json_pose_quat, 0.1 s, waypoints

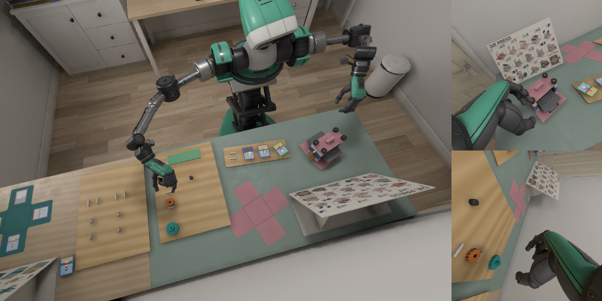R 641 -585 170, 72 -24 -65, 32 95 1, 33, tips 15 14 124, 15 80 126, 7 43 74, -10 40 66, -22 39 59. L 472 250 214, 0 -30 -95, -100 0 0, 33, tips 15 -23 124, 24 -71 125, 7 -71 125, -10 -40 66, -21 -39 60. Base. Camera 940 -371 1021, -43 7 -90, 24 97 -4
{"right": {"position": [0.641, -0.585, 0.170], "rotation": [0.416, 0.150, 0.895, -0.066], "gripper": 0.033, "thumb": [0.015, 0.014, 0.124], "index": [0.015, 0.080, 0.126], "middle": [0.007, 0.043, 0.074], "ring": [-0.010, 0.040, 0.066], "little": [-0.022, 0.039, 0.059]}, "left": {"position": [0.472, 0.250, 0.214], "rotation": [0.109, 0.699, -0.699, 0.107], "gripper": 0.033, "thumb": [0.015, -0.023, 0.124], "index": [0.024, -0.071, 0.125], "middle": [0.007, -0.071, 0.125], "ring": [-0.010, -0.040, 0.066], "little": [-0.021, -0.039, 0.060]}, "base": [0.000, 0.000, 0.000]}

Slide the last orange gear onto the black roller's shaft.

{"right": {"position": [0.642, -0.582, 0.171], "rotation": [0.415, 0.151, 0.895, -0.068], "index": [0.014, 0.079, 0.126], "ring": [-0.010, 0.041, 0.066]}, "left": {"position": [0.473, 0.252, 0.213], "rotation": [0.110, 0.699, -0.698, 0.108], "middle": [0.006, -0.071, 0.125], "little": [-0.021, -0.039, 0.059]}, "base": [-0.006, -0.020, 0.000]}
